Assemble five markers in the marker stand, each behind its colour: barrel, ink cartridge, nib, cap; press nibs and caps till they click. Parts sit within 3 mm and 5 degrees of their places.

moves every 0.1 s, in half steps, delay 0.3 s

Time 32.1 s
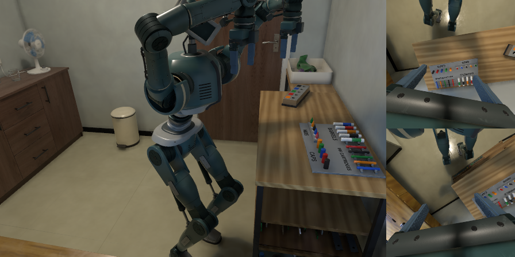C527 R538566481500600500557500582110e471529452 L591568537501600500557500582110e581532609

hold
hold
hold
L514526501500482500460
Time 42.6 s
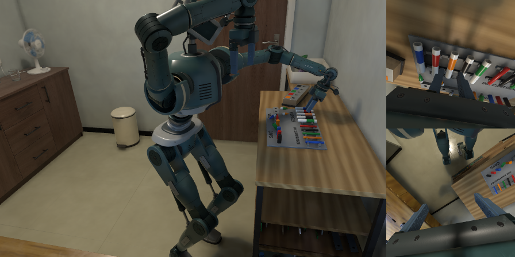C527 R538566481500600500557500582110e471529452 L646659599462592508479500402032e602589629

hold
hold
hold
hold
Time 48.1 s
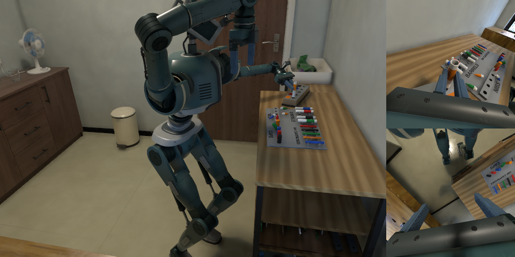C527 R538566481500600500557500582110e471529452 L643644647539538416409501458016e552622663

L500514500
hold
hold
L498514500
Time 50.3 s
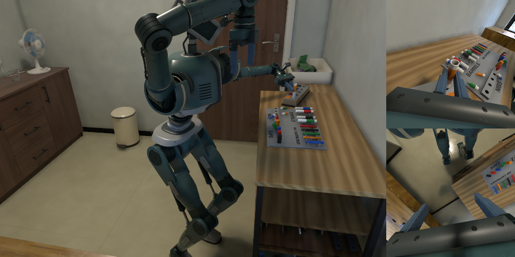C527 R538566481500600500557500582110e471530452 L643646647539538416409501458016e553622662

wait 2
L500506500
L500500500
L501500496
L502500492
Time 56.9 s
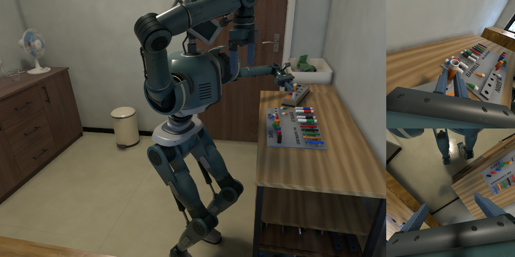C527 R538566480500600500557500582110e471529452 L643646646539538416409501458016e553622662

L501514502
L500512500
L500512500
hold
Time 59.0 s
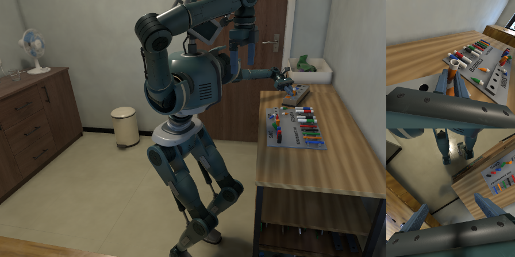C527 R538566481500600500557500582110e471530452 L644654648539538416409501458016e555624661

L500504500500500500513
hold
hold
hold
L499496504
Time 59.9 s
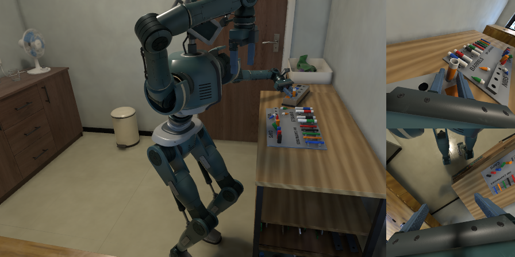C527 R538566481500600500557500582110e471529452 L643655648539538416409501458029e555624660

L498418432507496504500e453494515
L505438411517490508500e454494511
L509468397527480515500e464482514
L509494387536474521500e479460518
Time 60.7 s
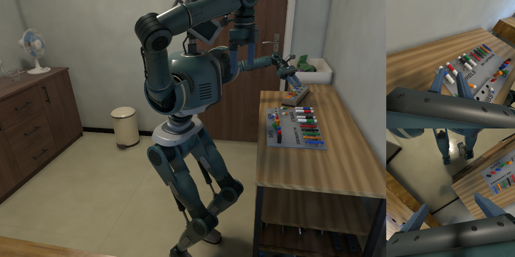C527 R538566481500600500557500582110e471529452 L642635625544562435417500444029e544611668

L504506384535468535500
L502506385532468539500
L500504383529468540500
L501502381529468540500
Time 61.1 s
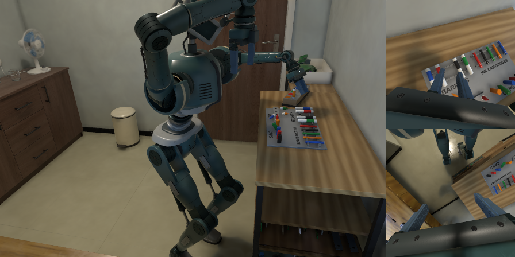C527 R538566481500600500557500582110e471529452 L642637599536586465430500428029e567596663

L499502378527470542500
L498500376524470545500e597454341
L496500375520470546500
L496498375518472544500
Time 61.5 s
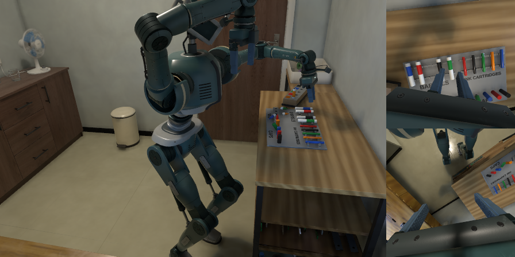C527 R538566481500600500557500582110e471529452 L642638577517598489447500415029e590586646

L495514387515474541500
L498530401510478535500
L499556430506484524500
L499578461503492513500
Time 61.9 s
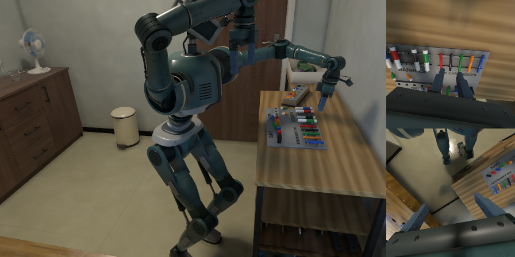C527 R538566481500600500557500582110e471529452 L641638551483598506467500406029e608580610

L501584486501496504500
L503574497
L502546500
L502518500
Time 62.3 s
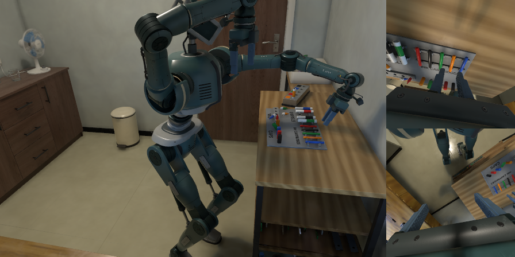C527 R538566480500600500557500582110e471529452 L640649535462592509478500402029e609589584

hold
hold
hold
hold
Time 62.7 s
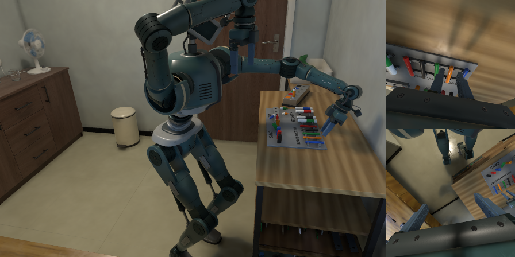C527 R538566481500600500557500582110e471529452 L640660534462592508479500402029e609594582

hold
L502502500
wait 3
L496514499
L495530497
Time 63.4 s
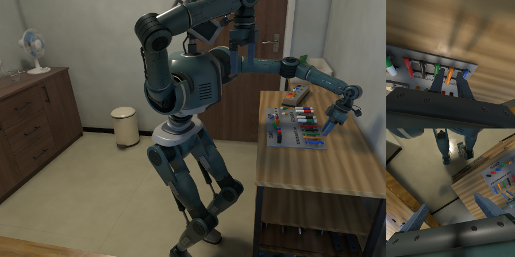C527 R538566481500600500557500582110e471529452 L641660534462592508479500402029e609594582

L497536497
L500532500
L500518500
hold
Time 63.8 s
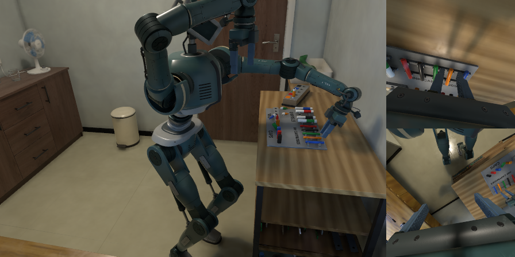C527 R538566481500600500557500582110e471529452 L640664534462592508479500402029e608597581

L500500500
L500500500500500500471
hold
hold
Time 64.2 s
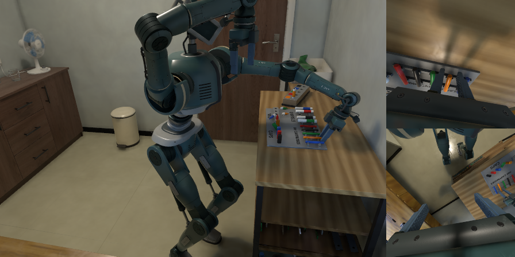C527 R538566481500600500557500582110e471529452 L640667534462592508479500402029e608598580

hold
hold
hold
hold
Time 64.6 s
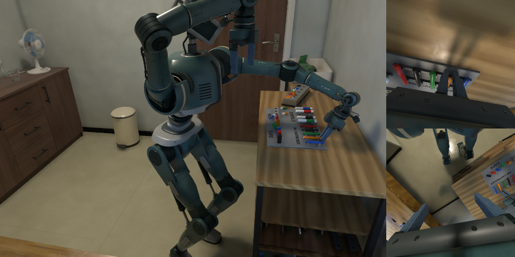C527 R538566481500600500557500582110e471529452 L640667534462592508479500402011e608598580

hold
L500466500
L500430500
L500406500
L499398504
L500394518499504496500
L502402535497510487500
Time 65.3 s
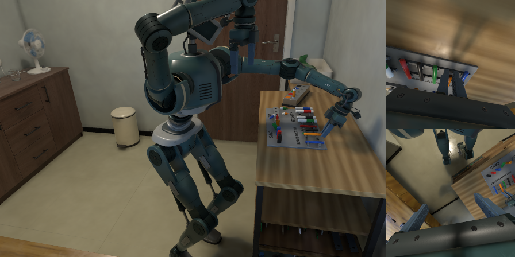C527 R538566481500600500557500582110e471529452 L640658534463592508479500402010e609592583

L506434567494518476500e496446602
L508466595489524469500
L507484613486528464500
L506488619483532459500
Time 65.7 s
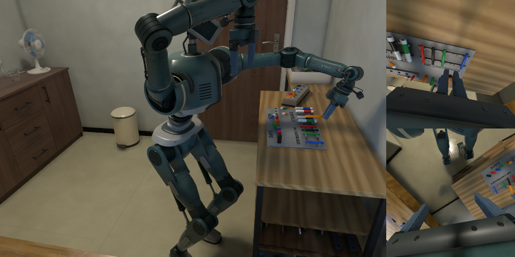C527 R538566481500600500557500582110e471529452 L640636539470595508474500403010e609580597

L505488621479534458500
L505486621475534459500
L506486619475532461500
L506486619472532462500
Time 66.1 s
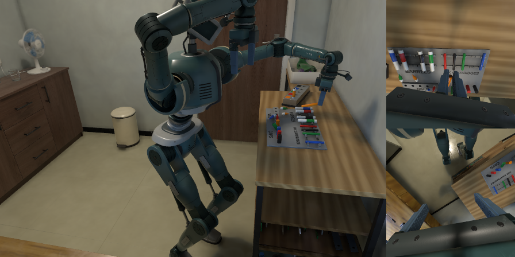C527 R538566481500600500557500582110e471529452 L642633561496600502457500410010e603579623

L504484618469532466500
L501482620467532467500e369574579
L502482618464532469500e379572555
L500484615462532470500e402566531
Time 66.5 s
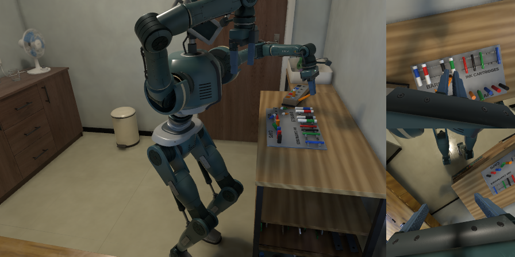C527 R538566481500600500557500582110e471529452 L644629590527593476433500425010e574592659

L499482619462532472500e426558515
L498478617459534473500e461550501
L496480610461532476500e493532494
L496480602462530480500e517514490
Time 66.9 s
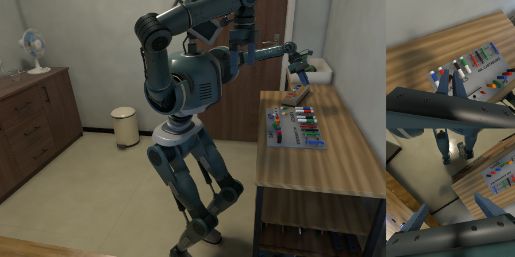C527 R538566481500600500557500582110e471530452 L644625615537575445418499443010e553607667

L495488589467526484500e538500489
L496506567476520488500
L498516543485512494500
L499512520492506498500
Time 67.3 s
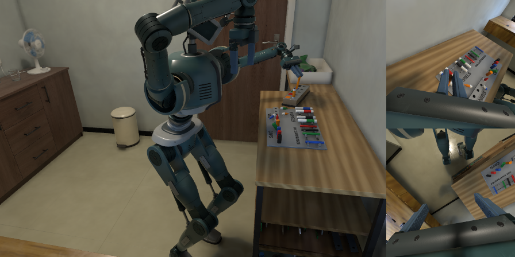C527 R538566481500600500557500582110e471529452 L643620639532548419407500463010e555611665

hold
hold
hold
hold
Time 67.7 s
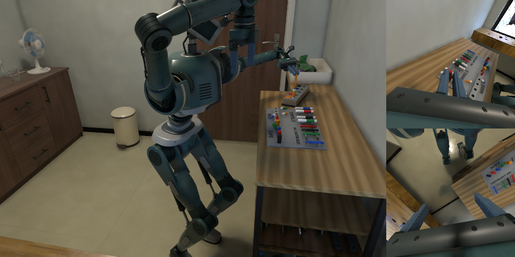C527 R538566481500600500557500582110e471529452 L643622647528538412405500470010e559610664

hold
L500502498
hold
hold
hold
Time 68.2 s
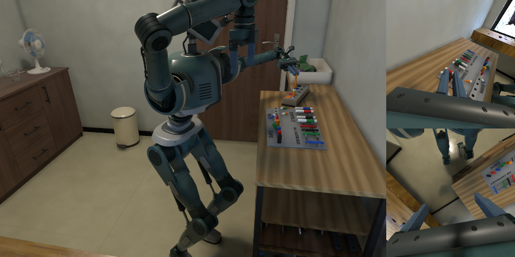C527 R538566481500600500557500582110e471529452 L643623647527539412404500471010e560610664

L500506500
L500512500
L500516502
L500516500
L500514500502500500500
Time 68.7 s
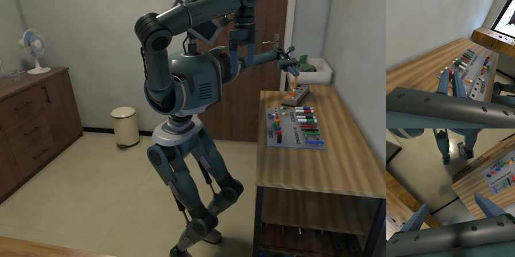C527 R538566481500600500557500582110e471529452 L643623647527538412404500471010e560610664

L500514502
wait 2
L499514504
L497512503
L500512502
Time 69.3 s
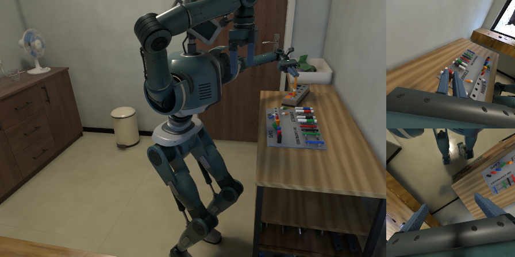C527 R538566480500600500557500582110e471529452 L643624647528537411404501471010e559611664

L502512499
L504512499
L504512501
L503512505
L501512506
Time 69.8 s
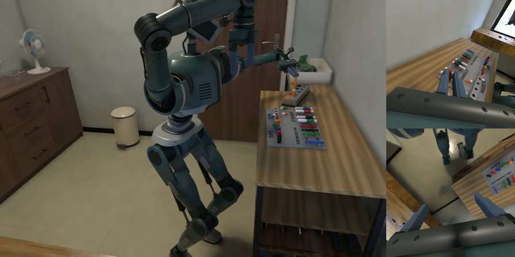C527 R538566480500600500557500582110e471529452 L643624646528537411404501471010e559611664

L499514504
hold
L500514502
L500514502
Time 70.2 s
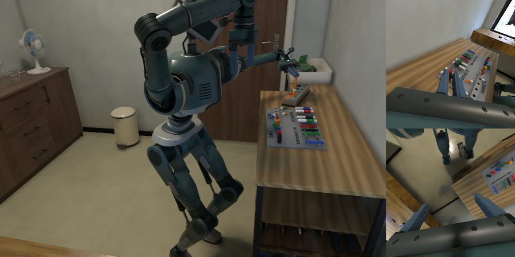C527 R538566480500600500557500582110e471529452 L643624647527537411404501471010e560610664

hold
hold
L500508502
L500502502
L501500504
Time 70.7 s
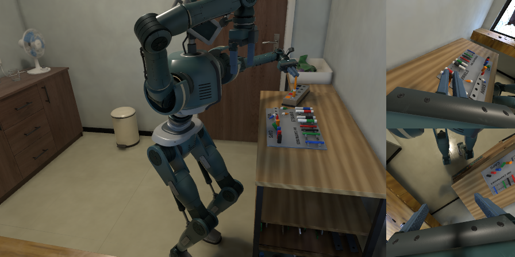C527 R538566480500600500557500582110e471529452 L643624647528537411404501471010e560610664

L499502504502500500500
L500508502
L500514502
L500514502
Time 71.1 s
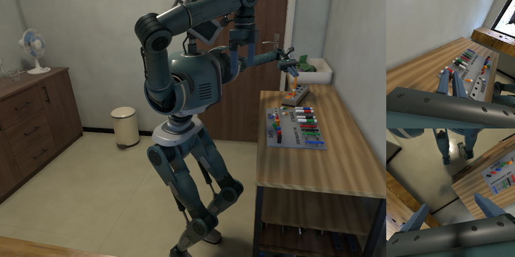C527 R538566481500600500557500582110e471529452 L643624647527539412404501471010e559610664

hold
hold
L501506502
L501500502
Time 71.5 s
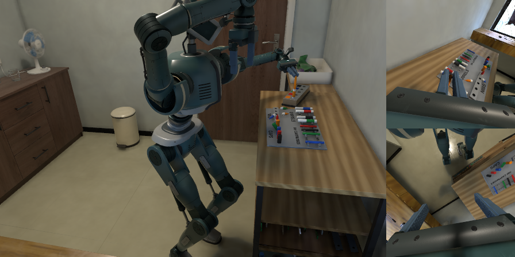C527 R538566480500600500557500582110e471529452 L643624647528537411404501471010e559610664

L503498497
L502500492
L501508494
L500514498
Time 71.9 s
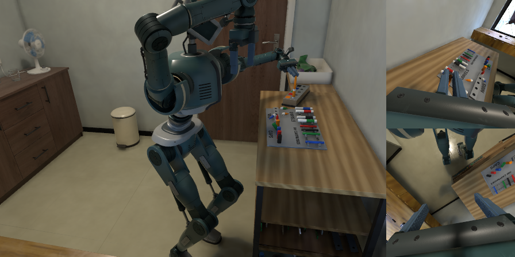C527 R538566481500600500557500582110e471529452 L643624647527539412404501471010e559610664

hold
L501514502
hold
hold
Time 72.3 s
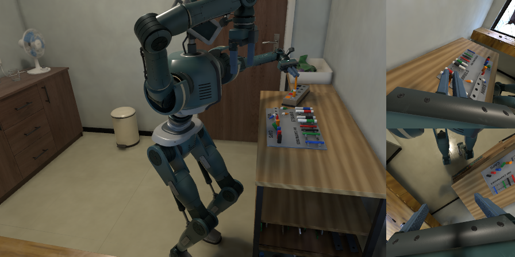C527 R538566480500600500557500582110e471529452 L643624646527538412404501471010e559610664

L500508502
L501500504
L502500507
L503502505
L501508502
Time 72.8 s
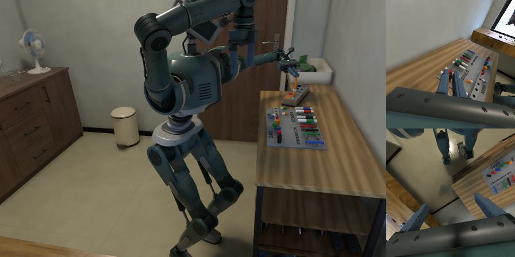C527 R538566480500600500557500582110e471529452 L643624646527538412404501471010e559610664

L501514502
L501516502
hold
hold
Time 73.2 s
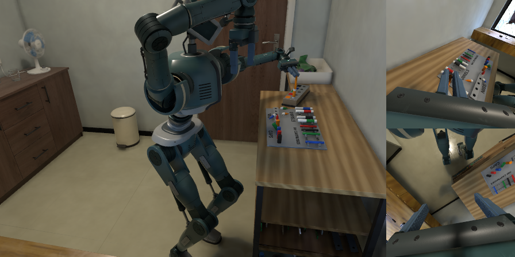C527 R538566481500600500557500582110e471529452 L644624647527538412404501471010e560609664

L499506504e498506500
L499500504e498506500
L498500501
L492500498
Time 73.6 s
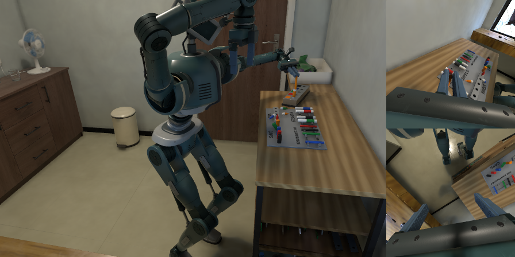C527 R538566480500600500557500582110e471529452 L644624647527537411404501471010e560610664

L492508498
L498514500
L500516500
hold
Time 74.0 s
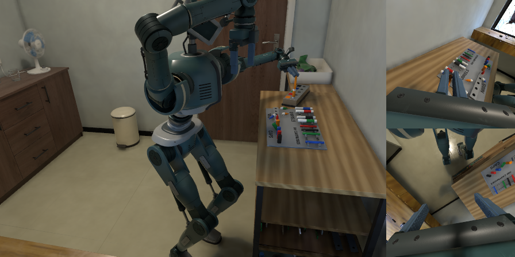C527 R538566481500600500557500582110e471529452 L642624647528539412404501471010e559611664

hold
L501506502
L501500502
L506498501
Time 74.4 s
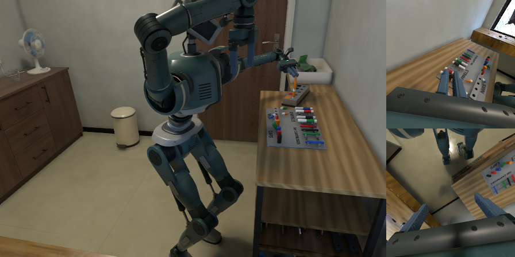C527 R538566480500600500557500582110e471529452 L642624646528537411404502471010e559611664

L508500500
L507508498
L504514499
hold
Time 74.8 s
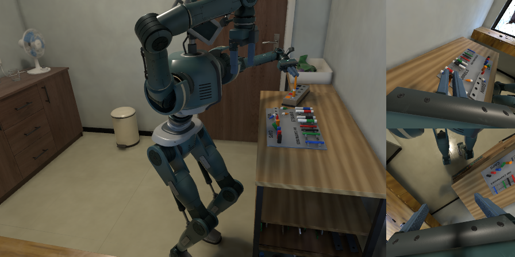C527 R538566481500600500557500582110e471529452 L643624647527539412404501471010e560610664

L501514502
hold
hold
L500506502
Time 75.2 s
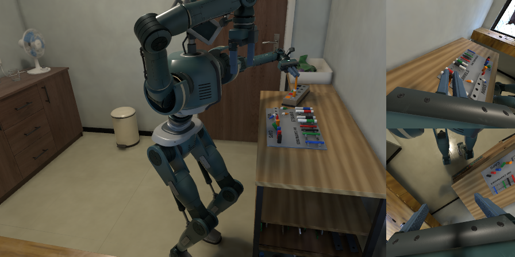C527 R538566480500600500557500582110e471529452 L644624646527538411404501471010e560610664

L499500504
L495498505
L490500506
L493506504
L498514501
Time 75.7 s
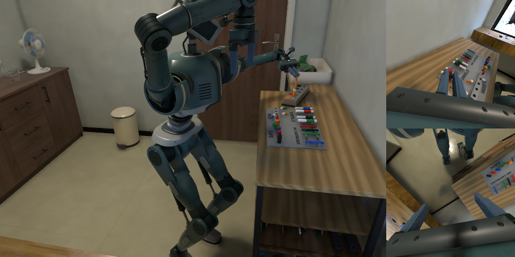C527 R538566481500600500557500582110e471529452 L644624647527538412404501471010e560610664

L500514500
hold
hold
L501506502
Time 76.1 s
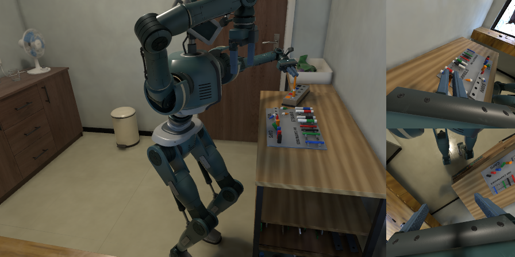C527 R538566481500600500557500582110e471529452 L642624647527538412404502471010e559610664

L501500502
L503498497
L502500492
L501508494
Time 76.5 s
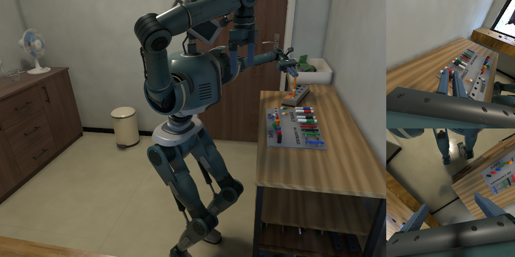C527 R538566481500600500557500582110e471529452 L642624647527538412404501471010e559611664

L500514498
hold
hold
hold
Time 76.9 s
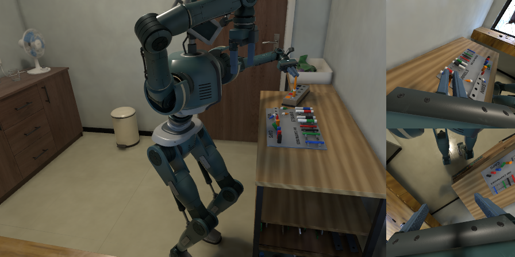C527 R538566480500600500557500582110e471529452 L643624646528538412404502471010e559611664

L501506504
L501500504
L504498507
L504500509
L504506507
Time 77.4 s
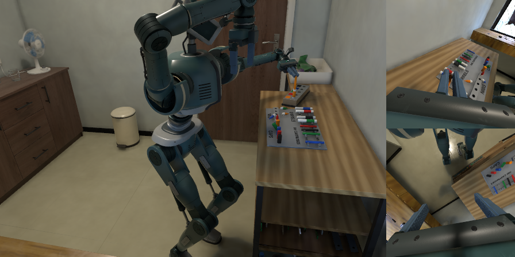C527 R538566480500600500557500582110e471529452 L643624646528538412404501471010e559611664

L501514502
hold
L500514502
hold
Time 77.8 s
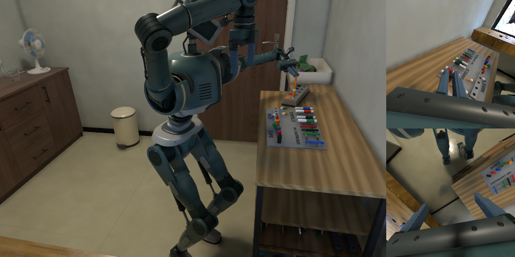C527 R538566481500600500557500582110e471529452 L643624647527538412404501471010e560609664

hold
L501508504
L501500502
L500498498
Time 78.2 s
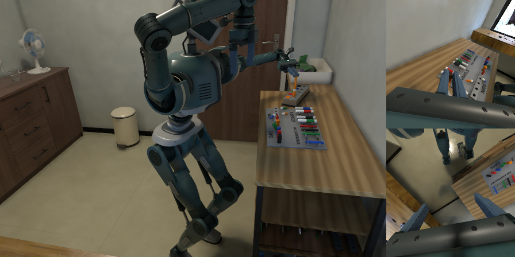C527 R538566480500600500557500582110e471529452 L643624647527537411404501471010e560609664

L499498494e498508500
L500500492
L500504492
L501510496
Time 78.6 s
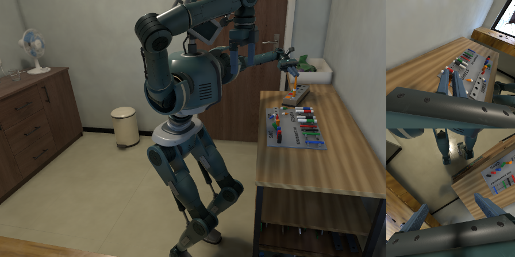C527 R538566481500600500557500582110e471529452 L643624647527539412404501471010e560610664

L500514498
hold
L500514502
hold
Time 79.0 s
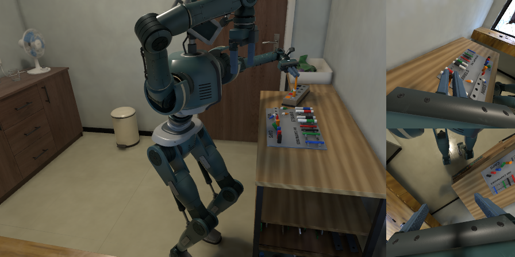C527 R538566481500600500557500582110e471529452 L643624646528538412404501471010e559611664

hold
L501506502
L501500504
L500498508
L498498510
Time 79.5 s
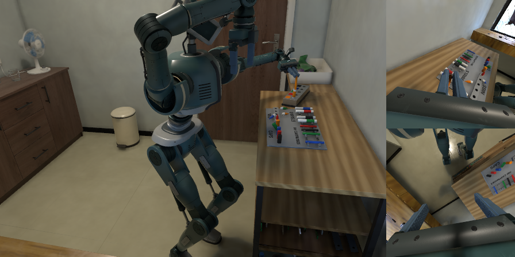C527 R538566480500600500557500582110e471529452 L643624645528537411404502471010e559611664

L496500509
L496502509
L499508506
L500514502
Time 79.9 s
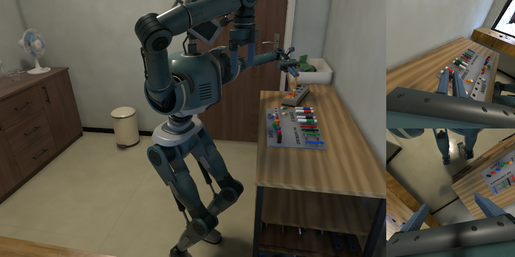C527 R538566481500600500557500582110e471530452 L643624647527539412404501471010e559610664

hold
hold
L501514502
hold
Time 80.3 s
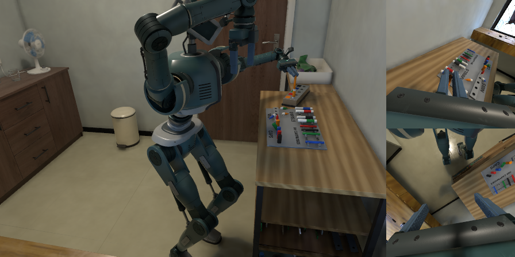C527 R538566480500600500557500582110e471529452 L642624648527538412404501471010e559610664

hold
L501506502
L503500503
L507498498
L510500494
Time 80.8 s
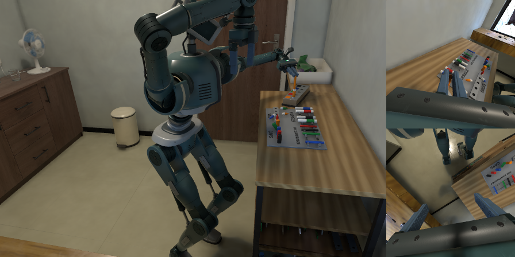C527 R538566480500600500557500582110e471529452 L642624648527538412404501471010e559610664

L507506496
L502514499
hold
L501514502
